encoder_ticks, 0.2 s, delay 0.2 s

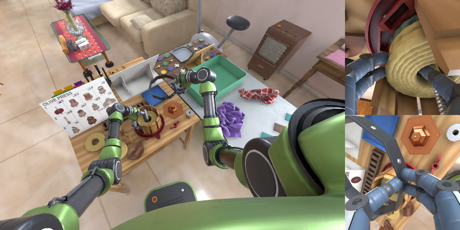R joints 11 15 103 49 -78 126, 639 -204 1102, 30 23 -92, -60 -71 -37, 0, tips 0 -7 145, 12 7 146, -12 7 146. L joints -7 22 60 43 -63 133, 595 55 884, -20 -23 -95, 69 -73 3, 41, tips 0 31 146, 12 -27 147, -12 -29 147. Torso joints 767. Base. Camera 101 -20 1757, 49 -14 -86, -28 -96 0
2170,2218,3221,2605,1163,3484,0,0,-7,145,12,7,146,-12,7,146,1970,2301,2736,2535,1329,3564,41,0,31,146,12,-27,147,-12,-29,147,767,0,0,2048

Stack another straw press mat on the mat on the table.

2172,2216,3223,2612,1165,3481,0,0,16,131,12,-11,136,-12,-10,137,1969,2298,2739,2535,1327,3564,23,0,6,137,12,-12,141,-12,-12,141,767,0,0,2048
